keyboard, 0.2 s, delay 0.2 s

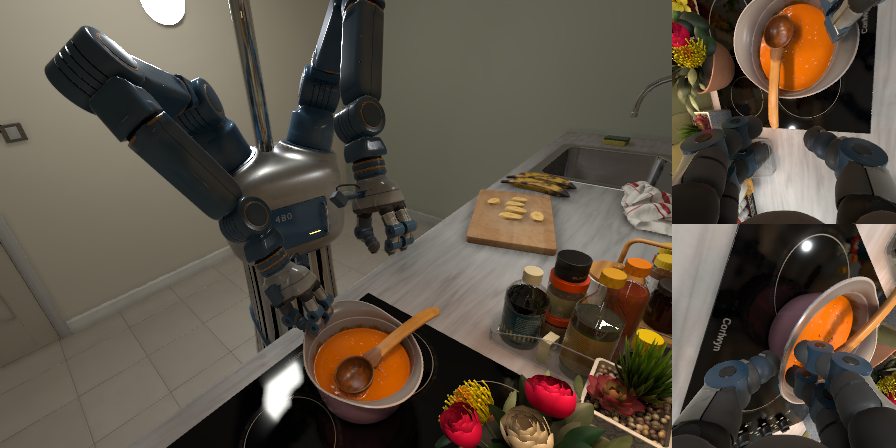R -82 445 470, 44 86 -26, 82 -50 -28, 8, tips 0 -15 116, 14 19 117, -16 12 118. L 62 320 528, 14 90 -41, -60 40 69, 36, tips 0 30 115, 15 -29 117, -15 -29 117. Camera 547, -4 47 88, 100 8 0

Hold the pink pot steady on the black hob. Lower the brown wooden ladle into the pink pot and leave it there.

R> a18 r27 w9 k1 j1 z33 thumb 0 -3 0 index 0 -1 0 middle -1 1 0
